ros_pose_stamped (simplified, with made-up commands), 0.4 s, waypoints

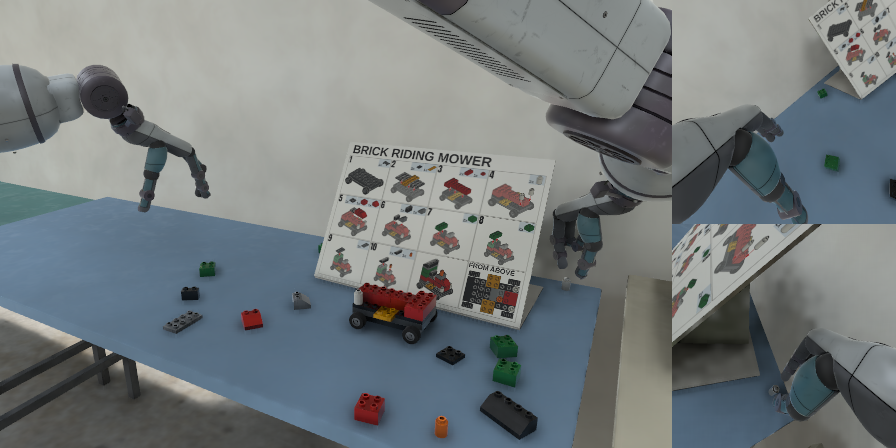R 893 -332 56, 0 0 -100, 63 78 0, 13, tips 21 34 153, 23 81 155, 9 54 92. L 558 403 164, -1 1 -100, -99 10 1, 119, tips 21 14 152, 30 -130 154, 6 -130 154. Base. Camera -119 -468 447, 79 53 -31, 56 -83 -1
right_pose: {position: {x: 0.8930, y: -0.3319, z: 0.0558}, orientation: {x: 0.333, y: 0.943, z: 0.002, w: 0.001}}
right_gripper: {position: 0.0132}
right_thumb: {thumb_x: 0.0209, thumb_y: 0.0341, thumb_z: 0.1530}
right_index: {index_x: 0.0229, index_y: 0.0814, index_z: 0.1550}
right_middle: {middle_x: 0.0090, middle_y: 0.0541, middle_z: 0.0924}
left_pose: {position: {x: 0.5580, y: 0.4027, z: 0.1640}, orientation: {x: -0.670, y: 0.743, z: 0.006, w: 0.001}}
left_gripper: {position: 0.1190}
left_thumb: {thumb_x: 0.0214, thumb_y: 0.0135, thumb_z: 0.1519}
left_index: {index_x: 0.0299, index_y: -0.1296, index_z: 0.1536}
left_middle: {middle_x: 0.0058, middle_y: -0.1301, middle_z: 0.1545}
base: {forward: 0.0000, left: 0.0000, turn_left: 0.000}

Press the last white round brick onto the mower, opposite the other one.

right_pose: {position: {x: 0.8970, y: -0.3279, z: 0.0287}, orientation: {x: 0.333, y: 0.943, z: -0.003, w: 0.002}}
right_gripper: {position: 0.0131}
right_thumb: {thumb_x: 0.0212, thumb_y: 0.0346, thumb_z: 0.1538}
right_index: {index_x: 0.0226, index_y: 0.0816, index_z: 0.1550}
right_middle: {middle_x: 0.0090, middle_y: 0.0541, middle_z: 0.0925}
left_pose: {position: {x: 0.5584, y: 0.4031, z: 0.1636}, orientation: {x: -0.670, y: 0.743, z: 0.005, w: 0.001}}
left_thumb: {thumb_x: 0.0213, thumb_y: 0.0135, thumb_z: 0.1519}
base: {forward: 0.0002, left: 0.0000, turn_left: 0.000}
